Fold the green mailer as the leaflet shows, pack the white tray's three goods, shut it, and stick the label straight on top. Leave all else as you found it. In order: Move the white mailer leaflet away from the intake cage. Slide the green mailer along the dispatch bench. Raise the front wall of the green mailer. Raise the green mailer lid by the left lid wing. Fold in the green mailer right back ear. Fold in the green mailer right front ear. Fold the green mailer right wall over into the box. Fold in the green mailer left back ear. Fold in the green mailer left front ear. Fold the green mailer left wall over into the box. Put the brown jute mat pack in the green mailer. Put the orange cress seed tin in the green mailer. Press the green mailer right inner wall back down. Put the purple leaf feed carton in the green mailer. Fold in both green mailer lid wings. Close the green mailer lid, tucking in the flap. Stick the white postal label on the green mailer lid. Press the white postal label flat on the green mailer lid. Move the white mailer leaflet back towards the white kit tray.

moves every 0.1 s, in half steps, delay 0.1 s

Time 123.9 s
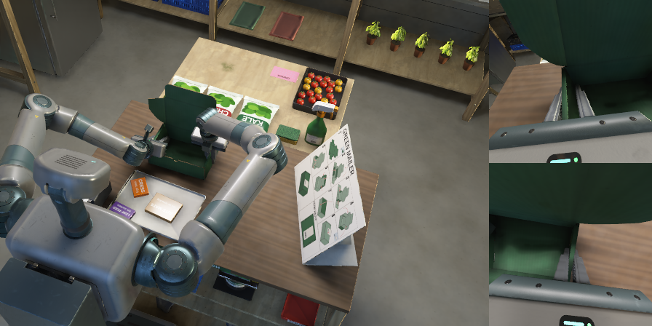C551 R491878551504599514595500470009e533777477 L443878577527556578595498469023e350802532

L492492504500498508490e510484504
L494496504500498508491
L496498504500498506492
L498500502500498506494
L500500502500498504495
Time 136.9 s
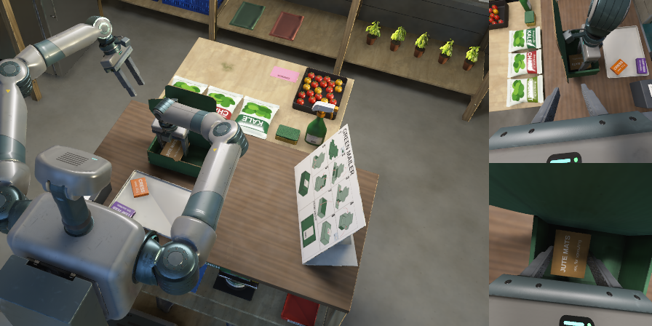C551 R455881562506598517595500469084e504782491 L421825588542590486469499405055e340766530

hold
hold
hold
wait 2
R502454498
R502412498
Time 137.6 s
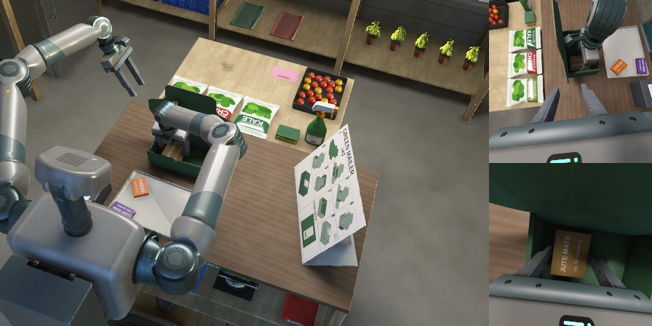C551 R455882562506598517595500469094e504783491 L421825588542590486469499405055e340766530

R502374498e512428491
R498368490500498500497e508424492
R480384463500488500500e511422487
R459414430500474500497
R437454395500462500500
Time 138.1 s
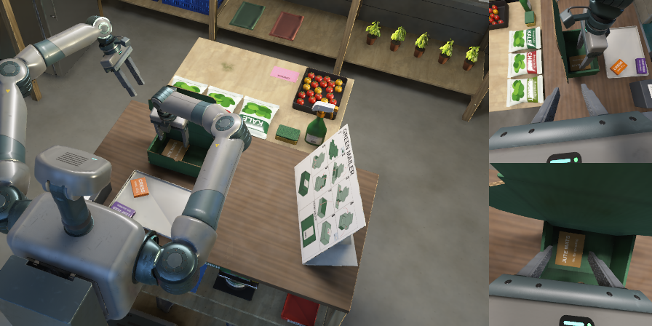C551 R454861560505598517596500471088e507768489 L421825588542590486469499405055e340766530

R424488374500452500497
R415514360498448500500e506488496
R413528358498444500497e496496500
R413540360498444500500e484506507
R419548368498446500497e477518511
